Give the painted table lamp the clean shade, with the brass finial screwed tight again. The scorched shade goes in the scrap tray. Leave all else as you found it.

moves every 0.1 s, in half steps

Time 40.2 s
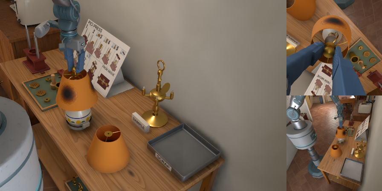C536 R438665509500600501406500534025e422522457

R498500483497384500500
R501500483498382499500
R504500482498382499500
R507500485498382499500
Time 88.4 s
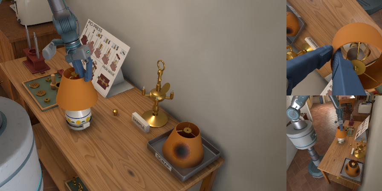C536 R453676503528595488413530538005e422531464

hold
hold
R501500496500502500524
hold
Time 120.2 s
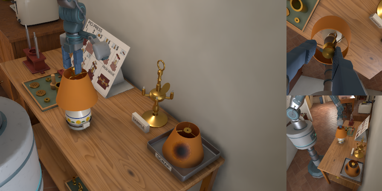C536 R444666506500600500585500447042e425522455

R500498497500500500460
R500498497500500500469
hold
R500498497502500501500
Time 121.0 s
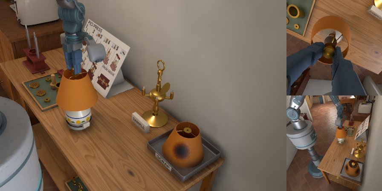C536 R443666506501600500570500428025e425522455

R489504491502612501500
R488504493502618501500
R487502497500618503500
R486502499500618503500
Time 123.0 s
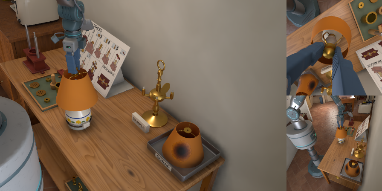C536 R441666511499600500524500597025e424524458

R510502490500618500500
R509504489500618500500
R507504488498620499500
R504504485498620499500
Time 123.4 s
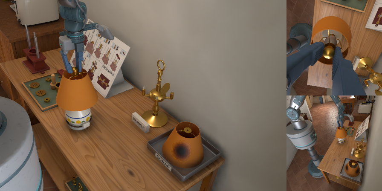C536 R443666509500600501588500547025e425524457

R503502487498606499500
R501500488500582500500
R499500492500554500517
hold
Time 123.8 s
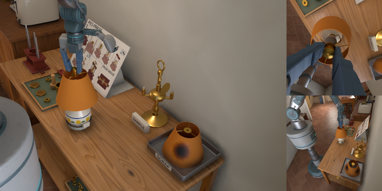C536 R444666508500600501599500489025e425523456

hold
R500498497498500499500
hold
R497498498500500500500
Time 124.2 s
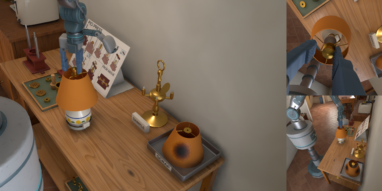C536 R444666508500600500599500486042e425523456

R501498498502488501500
R504496501500466500500
R508496506500436500500
R504496511500408500500
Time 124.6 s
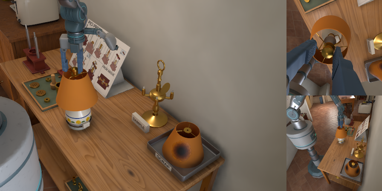C536 R445666508500600500600500509042e425523456

R500498513500392500500
R493496515500386500500
R487496513502384501500
R485498509502384501500
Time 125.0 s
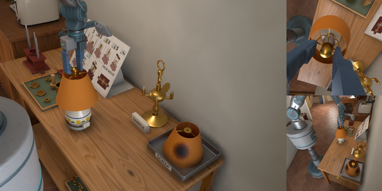C536 R444666512500600500563500577042e425524458

R483498505502386501500
R480496502502386501500
R481496498502386501500
R482498494500384500500
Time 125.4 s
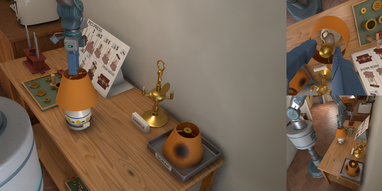C536 R440666513500600500487500599042e423524458

R483498489500384500500
R483498486500386500500
R487496484502386501500
R491498480499384502500
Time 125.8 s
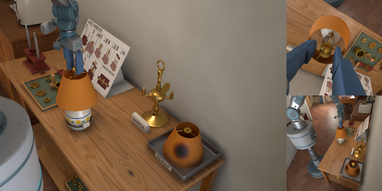C536 R436666511501600501418500558042e421523458

R495498478499384502500
R497498478499386502500
R502496478500386500500
R508496481500386500500
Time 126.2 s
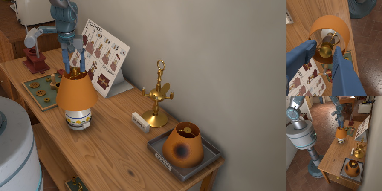C536 R436666507500600500401500489042e421521456

R510498485500398500500
R510500490498418499500
R509498495498448499500
R507498498500476500500
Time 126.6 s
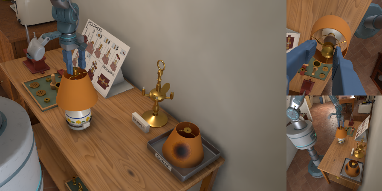C536 R438666505500600501429501430042e422521456

hold
hold
R500496497
hold
hold
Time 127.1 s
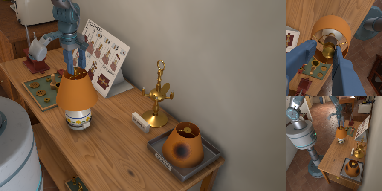C536 R438666506500600501433500426042e422521455

R500498497500500500460
R500498497500500500460
R500498497500500500460
R501498496500500500472
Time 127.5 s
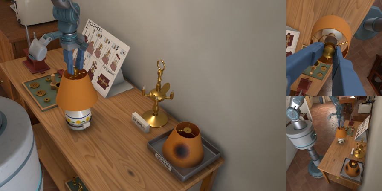C536 R438666506500600500433500426026e422521456

hold
hold
R500498497500512500500
R499502502500532500500
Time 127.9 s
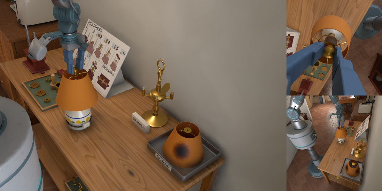C536 R438666506500600500431500428025e422521456

R498502503500560500500
R496502505501586498500
R497502508500604500500
R498502509500610500500
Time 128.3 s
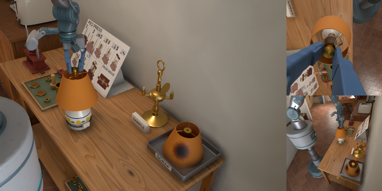C536 R437666508500600500401500485025e422522457

R501502508500610500500
R504502508500610500500
R505502507501610498500
R505502507501610498500
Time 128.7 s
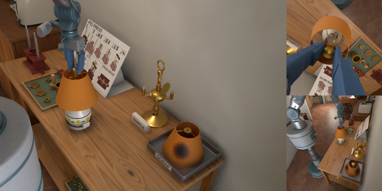C536 R438666510500600499413500550025e422523458

R506502505501598498500
R506502502501578498500
R504502501501560498500
R504502498501552498500
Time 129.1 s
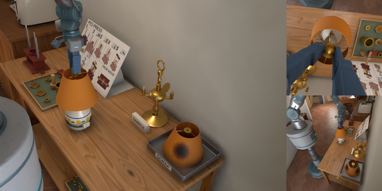C536 R439666511500600500455500589025e423524458

R504502498500550500500
R504502498500546500500
R504502498500540500500
R503502500501536498500
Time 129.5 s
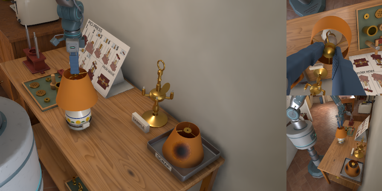C536 R440666511500600500486500599025e423524458

R501502498501528498500
hold
R500502497500506500500
hold
hold
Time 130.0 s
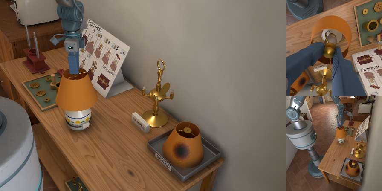C536 R441666511500600500495500600025e423524458

R498502499500502500517
hold
hold
hold
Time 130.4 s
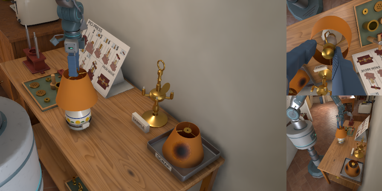C536 R440667511500600500495500600042e423525458

R501494498
R501492498
R502480501
R499460502
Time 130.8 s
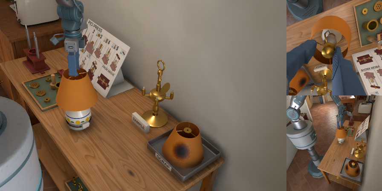C536 R441666511500600500496500600042e423524458

R499438502
R500418497
R501408496
R501408496
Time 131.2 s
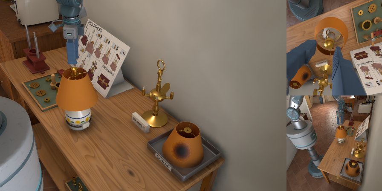C536 R440651512500600500496500600042e420516450

R501424498
R501444498
R500468497
R500484497
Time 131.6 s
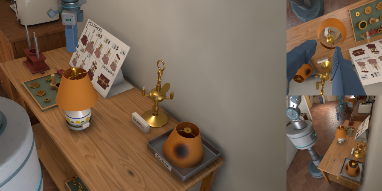C536 R441639512500600500496500600042e418511444

hold
hold
hold
hold
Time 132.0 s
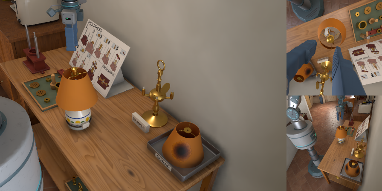C536 R440639512500600500496500600042e418510444

hold
hold
hold
hold
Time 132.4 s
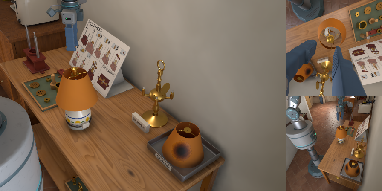C536 R440639512500600500496500600042e418510444

done
